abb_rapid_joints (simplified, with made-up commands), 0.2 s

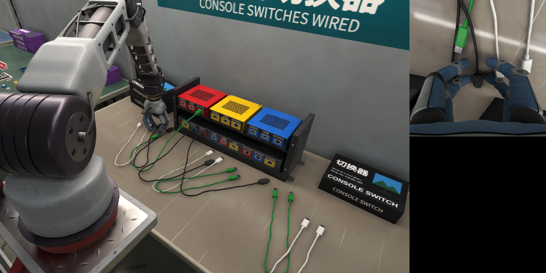R joints -32 69 78 0 33 -73, 732 344 815, 0 0 -100, -25 97 0, 30, tips 18 -23 146, 18 23 146, -18 23 146, -18 -23 146. Torso joints 564. Base. Camera 66 -386 1481, 66 46 -59, 58 -81 2
MoveAbsJ [-31.9,69.2,77.6,0.1,32.9,-72.6], v10, fine, tool0;
g_MoveTo 29.9;
Set_thumb [18.5,-22.9,146.5];
Set_index [18.4,22.9,146.3];
Set_middle [-18.4,23.1,146.5];
Set_ring [-18.4,-22.9,146.4];
Set_torso [564.4];
Set_base [0.0,0.0,0.0];

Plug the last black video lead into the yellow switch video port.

MoveAbsJ [-31.8,69.4,77.5,0.2,32.8,-72.7], v10, fine, tool0;
g_MoveTo 21.9;
Set_thumb [18.5,-17.9,146.5];
Set_index [18.4,18.9,146.3];
Set_middle [-18.4,18.1,146.5];
Set_ring [-18.4,-18.9,146.4];
Set_base [0.0,0.1,0.0];
